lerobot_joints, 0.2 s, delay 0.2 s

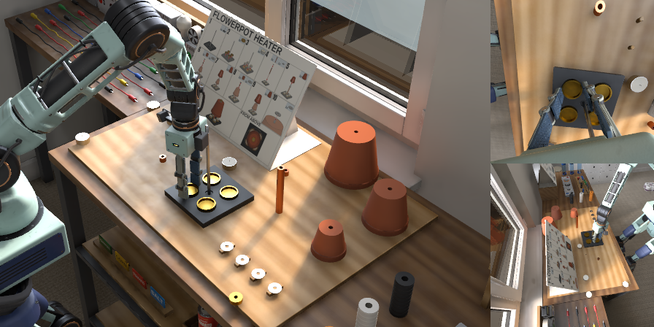R joints 27 51 35 108 -48 37 -70, 497 0 52, 0 0 -100, 95 30 0, 45. Torso joints 357. Base. Camera -378 -1082 1217, 55 56 -62, 71 -70 0
{"j1.pos": 27.2, "j2.pos": 50.6, "j3.pos": 34.6, "j4.pos": 108.3, "j5.pos": -47.6, "j6.pos": 36.8, "j7.pos": -69.8, "grip.pos": 33, "t1.pos": 357.4, "forward.pos": 0.0, "left.pos": 0.0, "turn_left.pos": 0.0}

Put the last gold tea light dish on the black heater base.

{"j1.pos": 27.2, "j2.pos": 50.6, "j3.pos": 34.6, "j4.pos": 108.4, "j5.pos": -47.7, "j6.pos": 36.7, "j7.pos": -69.8, "grip.pos": 41, "t1.pos": 357.4, "forward.pos": 0.0, "left.pos": 0.0, "turn_left.pos": 0.0}
